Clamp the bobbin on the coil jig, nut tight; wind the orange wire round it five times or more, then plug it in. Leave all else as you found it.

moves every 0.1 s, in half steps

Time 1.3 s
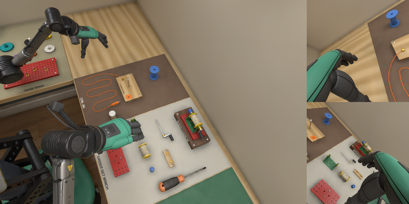C560 R485636303500600501579499562096t515488623i521606624m504606625r487607622l472604602e463625210 L446662415501600500422501438096t515512623i521394624m504394625r487393622l472396602e361665384

hold
B502500497
B509499491
B518497483
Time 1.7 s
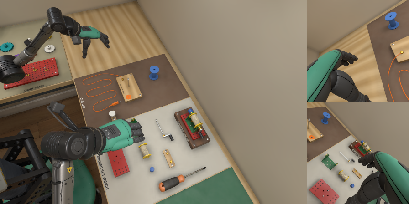C560 R486636301501600501580499561096t515488623i521606624m504606625r487607622l472604602e463625210 L450661415501600501421501439096t515512623i521394624m504394625r487393622l472396602e363665384

B525496475
B531495469
B534495466
B534495466
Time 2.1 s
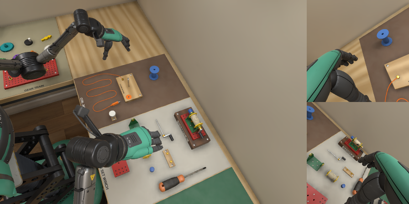C560 R500636297500600500585499553096t515488623i521606624m504606625r487607622l472604602e467625207 L474662413501600500415501447096t515512623i521394624m504394625r487393622l472396602e383665390

B532495467
B528496471
L499498499 B521497478
B513498487
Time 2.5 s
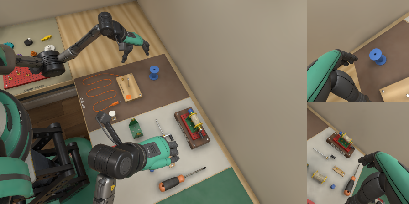C560 R511637291500600500589500546096t515488623i521606624m504606625r487607622l472604602e471625204 L494662409500600500411500454096t515512623i521394624m504394625r487393622l472396602e403665394

B506499495
hold
R494496500
hold
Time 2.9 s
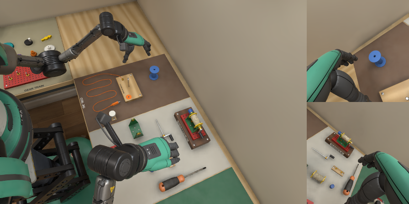C560 R510636291501600500589499546096t515488623i521606624m504606625r487607622l472604602e471625204 L494661409501600500411501454096t515512623i521394624m504394625r487393622l472396602e405665394

hold
hold
hold
Li501500500r500511501l500502501
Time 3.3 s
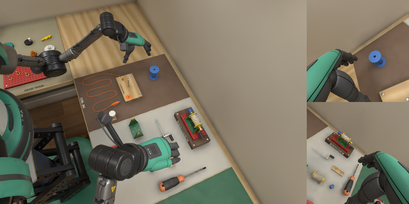C560 R511636291501600500589499546096t515488623i521606624m504606625r487607622l472604602e471625204 L495662409501600500411501454096t515512623i521394624m504394625r487394622l472396602e405665394

Li502500500m501500500r500542494l502524507
Li502500500m502500500r502563467l506554496
Lm502500500r503549448l507560468
Lr502522458l505537455
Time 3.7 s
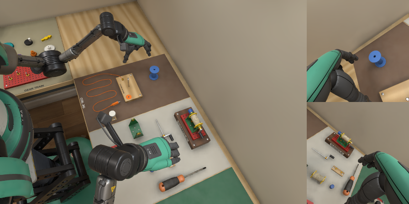C560 R511636291501600500589499546096t515488623i521606624m504606625r487607622l472604602e471625204 L495662409501600500411501454096t515512623i523394624m506394625r490460580l478459585e405665394

Ll501510466
Lr500500496l500500486
Lt500499500i500501500m500501500r500500498l500498495
L504500499r500500498l500499497
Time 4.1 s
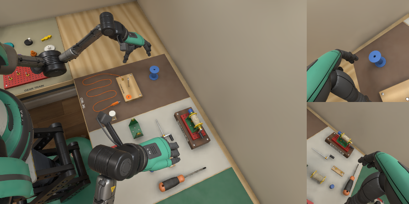C560 R511636291501600500589499546096t515488623i521606624m504606625r487607622l472604602e471625204 L495662409501600500411501454096t515512623i523395624m506394625r490461570l478461561e405665394

L511502498i501502501r500499496
L519504497t500496501i500503501m500501500
L523506496t500497501i500503501
L524508494500498500500t500496501i500503500m500505500
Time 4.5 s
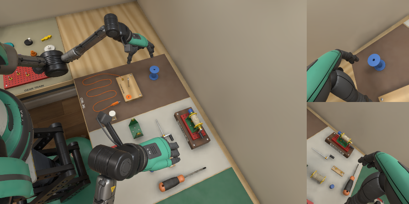C560 R511636291501600500589499546096t515488623i521606624m504606625r487607622l472604602e471625204 L499663408500600500411501454096t515508624i523399626m506395625r490460566l478461560e407664393

L526510496t500492502i500502501m500503501r500500499l501500499
L526508496t501475502i500510502m500511501r500500497l501500498
L527506494t500498500i500504500m500504500r500501500l501500500
L527508494500498500500t500503498i500501499m500503499r500500501
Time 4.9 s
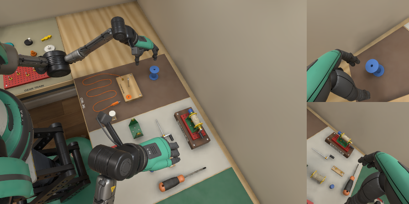C560 R511636291501600500589499546096t515488623i521606624m504606625r487607622l472604602e471625204 L505665407500600500412500453076t515496626i523406627m506404626r490460565l479461559e411662392

L526508496i500498498m500501499l500500501
L526508496t500500499i500502499m500504500
L526508496t500493500i500502500e513488502
L526506496500498500500t501475499i500511501m500512499r500500498l500500498e512484508
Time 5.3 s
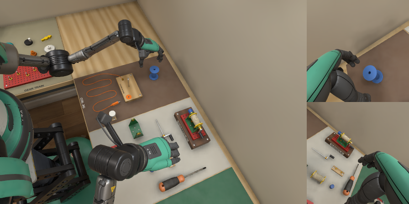C560 R511636291501600500589499546096t515488623i521606624m504606625r487607622l472604602e471625204 L511667406500600500412500453074t515496624i523406625m506407625r490460566l479461560e414660391

L526508496t500498500i500503500m500502500r500500499l500501500e512484508
L523508496t500502500m500501500r500500501l501500500e511486506
L519506497t499510500i500499499r500500501l500500501e508488506
L511502498i500501500m500501500e504490504
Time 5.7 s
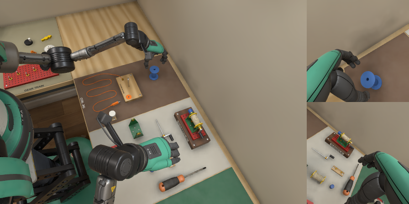C560 R511636291501600500589499546096t515488623i521606624m504606625r487607622l472604602e471625204 L515668405500600500412500452068t515494624i523411625m506411625r490460566l479461560e417657393

hold
hold
hold
L500504500t500499500
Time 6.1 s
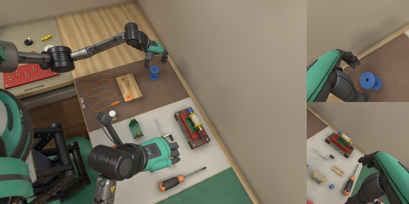C560 R511636291501600500589499546096t515488623i521606624m504606625r487607622l472604602e471625204 L516668405500600500412500452069t515495624i523411625m506411625r490460566l478461560e417656393

L500524500t500498500i500501500m500501500
L497544500t500492500i500503500m500504500r500500499l501500499
L497552500t500499500i501500500m500501500r500499500l501500500
L499548499t500494500i500503500m500503500r500500499l500500499
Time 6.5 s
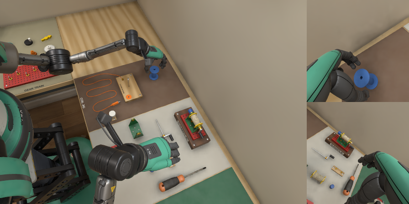C560 R511636291501600500589499546096t515488623i521606624m504606625r487607622l472604602e471625204 L515678405500600500412500452063t515491624i524413625m506414625r490459566l479461559e415659392

L499536499t500499500i500502500r500500501l500500501
L500522500t500497500l501500500
Lt500491499i500505500m500505499r500500498l500500498
Lt500499500i500501500m500501500r500500499l500500499
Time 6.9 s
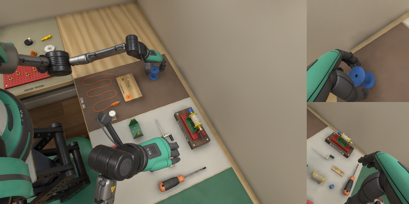C560 R511636291501600500589499546096t515488623i521606624m504606625r487607622l472604602e471625204 L515682405500600500412500452052t515484624i524417625m506418625r490460565l479461558e413661391

L499498499t500499500i500502500m500502500r500500501l500500501
Lt500497500i500505500m500505500
Lt500496500i500505500m500505500r500500501
Lt500496500i500505500m500505500
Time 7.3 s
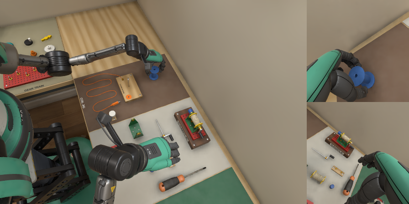C560 R511636291501600500589499546096t515488623i521606624m504606625r487607622l472604602e471625204 L515682405500600500412500452045t515482624i524421626m506422625r490460566l479461560e413661391

Lt500497500i500505500m500505500
Lt500497500i500505500m500505500
Lt500497500i500505500m500505500
Lt500497500i500506500m500504500
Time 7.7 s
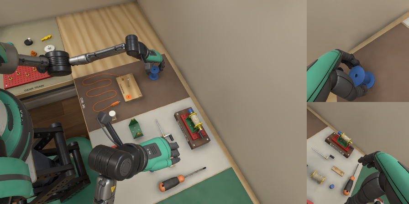C560 R511636291501600500589499546096t515488623i521606624m504606625r487607622l472604602e471625204 L515682405500600500412500452036t515479624i524428626m506428625r490460566l479461560e413661391

Lt500496500i500505500m500505500
Lt500496500i500506500m500504500
Lt500496500i500506500m500504500
Lt500496500i500506500m500505500
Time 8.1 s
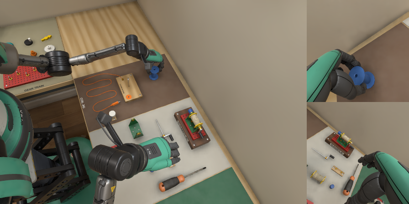C560 R511636291501600500589499546096t515488623i521606624m504606625r487607622l472604602e471625204 L515682405500600500412500452026t515475624i524434626m506434625r490460566l479461560e413661391

Lt500501500i500501500
Lm500505500
Lm501505500
hold
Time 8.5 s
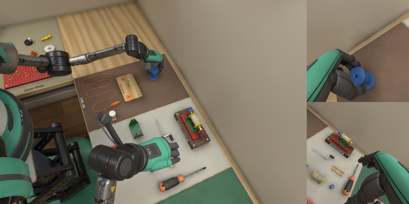C560 R511636291501600500589499546096t515488623i521606624m504606625r487607622l472604602e471625204 L515682405500600500412500452026t515477625i524435626m506439626r490460566l479461560e413661391

Lt500494499i500504499m500501499r500500499l500500499
L500500500t501487497i499507498m499503498r500500497l500500498
Lt501481496i499509498m499506497l501500497
Lt501487497i499507498r500500497
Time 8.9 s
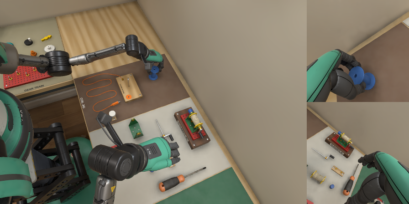C560 R511636291501600500589499546096t515488623i521606624m504606625r487607622l472604602e471625204 L515682405500600500412500452019t515472623i524437625m506439625r490460564l479461558e413661391

L500496500t501492499i499506499m500505498r500500497l501499497
L500480500r500500497
L500462500t501492498r500500497l500500498
L500452500i499506498r500500497l500500498
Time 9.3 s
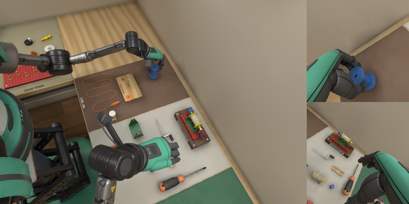C560 R511636291501600500589499546096t515488623i521606624m504606625r487607622l472604602e471625204 L515677405500600500412500452020t515473624i524437625m506439625r490460560l479460555e414660392

L500456500
L500472500m500504498r500499497l500499498
hold
hold
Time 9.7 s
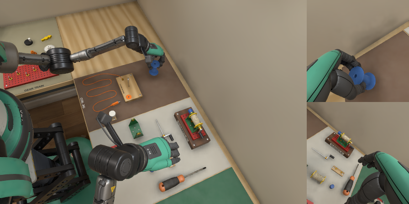C560 R511636291501600500589499546096t515488623i521606624m504606625r487607622l472604602e471625204 L515672405500600500412500452019t515472623i524437625m506439625r490459557l479459552e416658392

L485480492501492499500r499499499l500499499
L470462481503482500500
L455448471506474500500t501490498m500505498r500499499l500499499
L444442464506470500500t501489498i499506499m500506498r500498499
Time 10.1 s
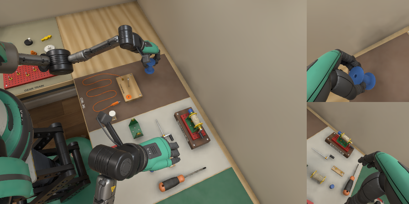C560 R511636291501600500589499546096t515488623i521606624m504606625r487607622l472604602e471625204 L508663401501600503420502440019t515472623i524437625m506440625r490458556l478458551e415659391

L437452460504468499500t501487497i499507498m499506497
L437466460506468500500t501486497i499508498m499507497
L451482469504476502500
L469494480503484500500
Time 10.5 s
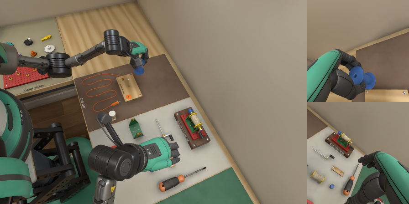C560 R511636291501600500589499546096t515488623i521606624m504606625r487607622l472604602e471625204 L497657393501600506434505425018t515472624i524437625m506440624r490457556l478458551e414661389

L477500486501488501500
L478500487501490501500t501490498i499507498m500505498
L490492480502494496500t501492498i499506498m500504498e505520461
L496484474503496492500e516544373
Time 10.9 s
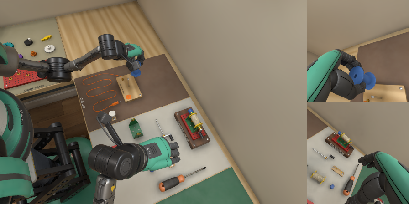C560 R511636291501600500589499546096t515488623i521606624m504606625r487607622l472604602e471625204 L494656390503600507439508421019t515472624i524437625m506440624r490457556l478458551e414664385

L477498486501490501500t501491498e510548322
L455510486502482509500t501489498m500505498e492530383
L456510483504480504500t501487497i498507498m500506497e483516469
L474502491e487508504
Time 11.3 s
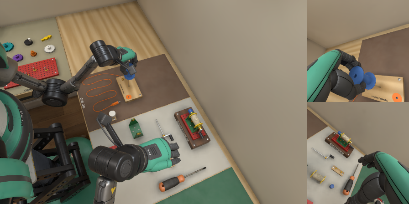C560 R511636291501600501589499546096t515488623i521606624m504606625r487607622l472604602e471625204 L486657386500600508448507415018t515472623i524437625m506440624r490457556l478458551e414671362

L490500498
Lt501490498m500505498
Lt500492498i500505499m500504498
hold
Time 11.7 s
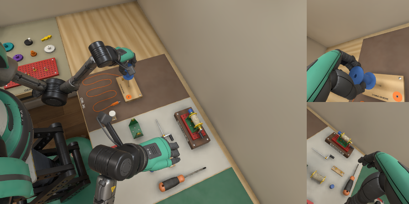C560 R511636291501600500589499546096t515488623i521606624m504606625r487607622l472604602e471625204 L486657386500600509448507415019t515472623i524437625m506440624r490457556l478458551e413672362

hold
L500504500501500501500
L500510500503500503500
L500516500501500504500e494504511
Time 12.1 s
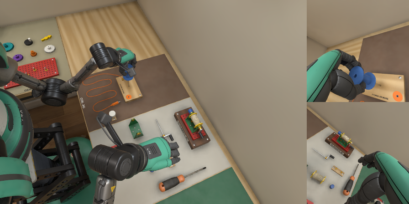C560 R511636291501600500589499546096t515488623i521606624m504606625r487607622l472604602e471625204 L486659386498600510448507415019t515472623i524437625m506440624r490457556l478458551e413672362

L500520500501500504500e492504515
L500522500e489506515
L500524500e485508513
L499536499e478510520
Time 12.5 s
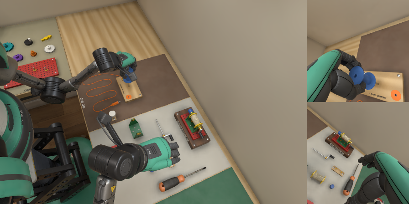C560 R511636291501600500589499546096t515488623i521606624m504606625r487607622l472604602e471625204 L486664386497599510448507415019t515472623i524437625m506440624r490457556l478458551e410673365

L499552499e468516515
L499560501e466518504
L500556500e468516497
L499540499
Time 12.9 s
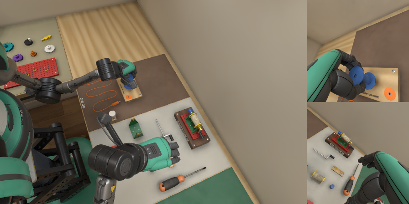C560 R511636291501600500589499546096t515488623i521606624m504606625r487607622l472604602e471625204 L486676386496599510448507415019t515472623i524437625m506439624r490457556l478458551e404676367

L499524499
L500510500
Lt502492499i498506499
L501500499
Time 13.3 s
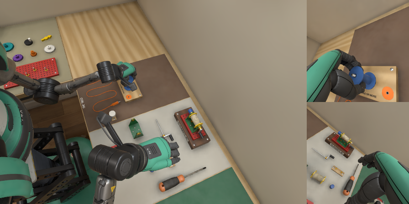C560 R511636291501600500589499546096t515488623i521606624m504606625r487607622l472604602e471625204 L486679386497599510448507415019t515472624i524437625m506439624r490457556l478458551e402677367

hold
hold
Lt501496499i500503499m500502499
Lt500500499i501500500m500499500
Lt500501500i500499500
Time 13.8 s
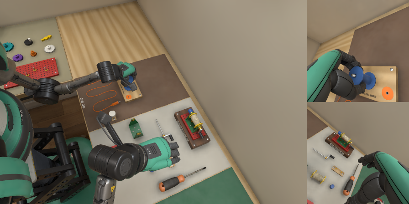C560 R511636291501600500589499546096t515488623i521606624m504606625r487607622l472604602e471625204 L486679386497599510448507415021t515473623i524436625m506438624r490457556l478458551e402677367

Lt500502500i500498500m500498500
Lt500502500i499498500m500498500
Lt500503500i500497500m500497500
Lt500509500i500490500m500488500r500501502l500500502
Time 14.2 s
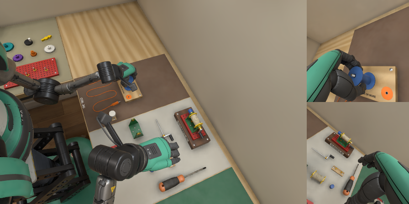C560 R511636291501600500589499546096t515488623i521606624m504606625r487607622l472604602e471625204 L486679386497599510448507415027t515476623i523432625m506435624r490457556l478458551e402677366

Lt500514501i500485500m500483501r500502506l501502505
Lt500511501r500501504l500501503
Lr500503504l501502505
Lm500497500r500502504
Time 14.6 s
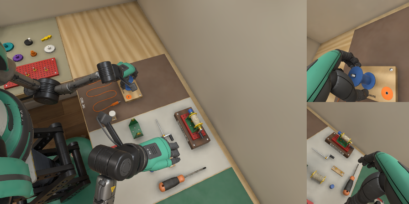C560 R511636291501600500589499546096t515488623i521606624m504606625r487607622l472604602e471625204 L486679386497599510448507415055t515488624i523419625m506419625r490460562l479460557e402677366

hold
Ll500500502
Lr500500502
L499486501i500499500m500499500
L499466501r500499501
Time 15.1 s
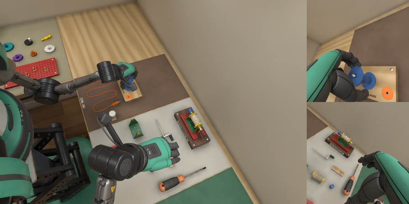C560 R511636291501600500589499546096t515488623i521606624m504606625r487607622l472604602e471625204 L486678386497599510448507415056t515489625i523418625m506418625r490461565l478461559e402677367

L499444496500498500500t500502500i500497500m500498500r500499501
L499428493t500501500i500499500m500499500
L489438470499494499500t500502500i500498500m500499500e532488455
L475466442495488497500t501500500i501500500e510500400
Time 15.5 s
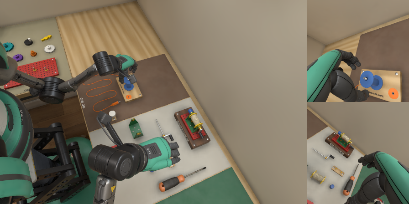C560 R511636291501600500589499546096t515488623i521606624m504606625r487607622l472604602e471625204 L485665383497600509450507414059t515490625i523416625m506416625r490460566l478461559e409674363

L476488443493490498500e497504406
L487496471
Li499500500
Li499500500
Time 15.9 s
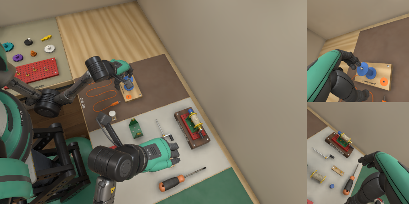C560 R511636291501600501589499546096t515488623i521606624m504606625r487607622l472604602e471625204 L482663375498600506454505411059t515490625i524416625m506416625r490460566l478461559e409674351

hold
hold
hold
hold
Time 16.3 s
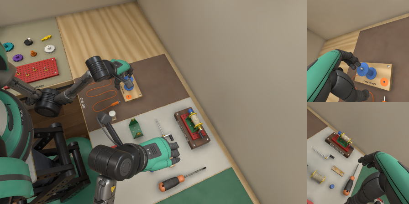C560 R511636291501600500589499546096t515488623i521606624m504606625r487607622l472604602e471625204 L482663376498600506454504411059t515490625i523416625m506416625r490460566l478461559e409674351

hold
L503496500500500497500
L512484495503502489500e503500519
L522468488505506479500e506498543
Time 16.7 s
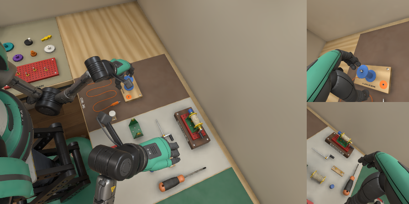C560 R511636291501600500589499546096t515488623i521606624m504606625r487607622l472604602e471625204 L484661375503600508453509412059t515490625i523416625m506416625r490460566l478461559e409674353

L528456483506510473500e508494563
L530450476506514468500e510488580
L527452468505518466500e509482594
L519462461505522469500e505474605
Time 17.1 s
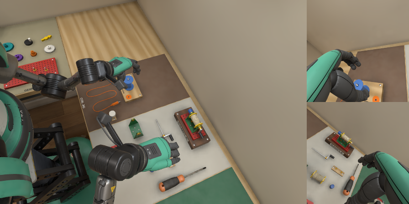C560 R511636291501600500589499546096t515488623i521606624m504606625r487607622l472604602e471625204 L491651369528595512448525419059t515490625i523416625m506416625r490460566l478461559e411672370

L507478459501522475500e499462610
L494498463497522484500e494452613
L480516472495518494500e487444608
L470532487493514501500e482442600
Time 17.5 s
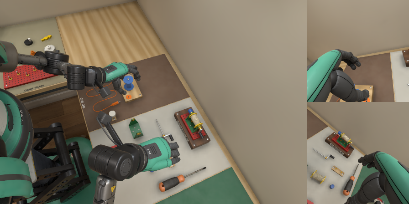C560 R511636291501600501589499546096t515488623i521606624m504606625r487607622l472604602e471625204 L490651362539592507439531427059t515490625i523416625m506416625r490460566l478461559e410662393

L462540499493508507500e475440589
L458544510491502511500e473444575
L460538515492498512500e474450558
L464532516492496512500e479462543
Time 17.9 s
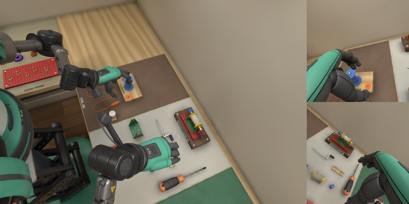C560 R511636291501600500589499546096t515488623i521606624m504606625r487607622l472604602e471625204 L481660363532595501437523426059t515490625i523416625m506416625r490460566l478461559e404650409

L475520514494496508500e484474527
L487512506497498505500e492488512
hold
L500500500
hold
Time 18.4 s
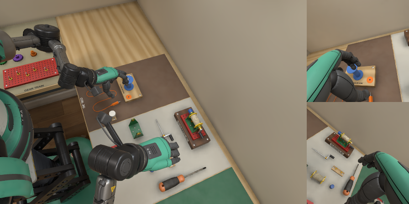C560 R511636291501600500589499546096t515488623i521606624m504606625r487607622l472604602e471625204 L478662365529596500437519425059t515490625i523416625m506416625r490460566l478461559e401647413

hold
L496502490500494506500t500501500i500499500
L491506478498488510500e535498479
L490508468498488513500e557440500
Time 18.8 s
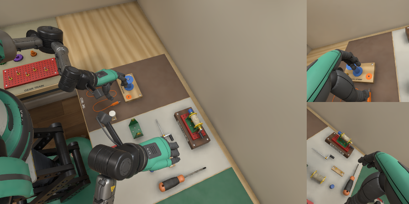C560 R511636291501600500589499546096t515488623i521606624m504606625r487607622l472604602e471625204 L477664361525597500440515421060t515490625i523415625m506416625r490460566l478461559e405647411

L490510474499486514500e566392514
L488510481499482514500t500499500i500501500m500501500e561394505
L484516476498478518500t500495500i500502500m500502500r500500499e559410485
L483522469497476521500t500499500r499500500e558426469
